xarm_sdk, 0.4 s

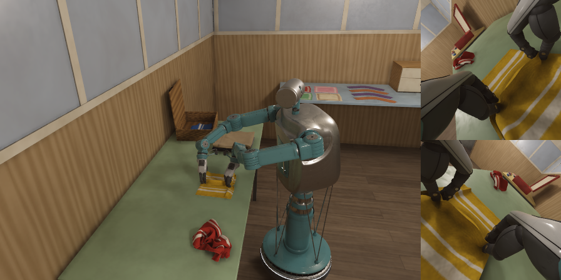R 601 -42 16, -3 1 -100, 26 97 0, 0, tips 13 35 124, 21 47 125, 6 50 125. L 463 13 16, 4 -1 -100, -51 -86 -1, 0, tips 15 -34 124, 21 -48 125, 4 -49 125. Base. Camera 701 1531 1040, -8 -90 -43, -99 11 -3
right.set_servo_cartesian([601.2, -42.4, 16.4, 179.7, -1.8, 164.8])
right.set_gripper_position(0)
right.move_thumb(13.2, 35.0, 123.8)
right.move_index(20.9, 47.2, 124.6)
right.move_middle(5.7, 50.0, 125.0)
left.set_servo_cartesian([462.8, 13.0, 16.0, -179.6, -2.2, -30.7])
left.set_gripper_position(0)
left.move_thumb(14.6, -34.0, 124.3)
left.move_index(21.3, -48.4, 125.0)
left.move_middle(3.6, -49.2, 125.1)
base.move(0.0, 0.0, 0.0)

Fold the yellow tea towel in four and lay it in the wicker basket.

right.set_servo_cartesian([600.8, -43.7, 19.6, 180.0, -2.0, 164.9])
right.move_thumb(19.7, 72.3, 104.5)
right.move_index(18.1, 23.3, 110.6)
right.move_middle(5.2, 36.8, 118.0)
left.set_servo_cartesian([461.9, 13.4, 19.2, -179.6, -1.8, -30.7])
left.move_thumb(19.8, -74.0, 104.3)
left.move_index(17.6, -22.3, 110.0)
left.move_middle(5.5, -35.4, 117.2)
base.move(0.0, 0.3, 0.0)
